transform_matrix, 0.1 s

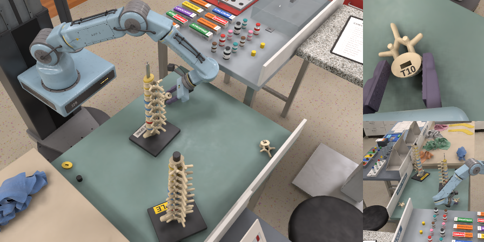R 510 199 17, -60 -47 -64, -62 79 0, 44. Base. Camera 1070 -514 967, -35 51 -78, 81 59 2
matrix: -0.508 -0.618 -0.600 0.510 -0.397 0.786 -0.474 0.199 0.765 -0.003 -0.645 0.017; gripper: 0.044
base: 0.000 0.000 0.000

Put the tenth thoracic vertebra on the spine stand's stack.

matrix: -0.508 -0.618 -0.599 0.510 -0.397 0.786 -0.474 0.199 0.764 -0.003 -0.645 0.016; gripper: 0.004
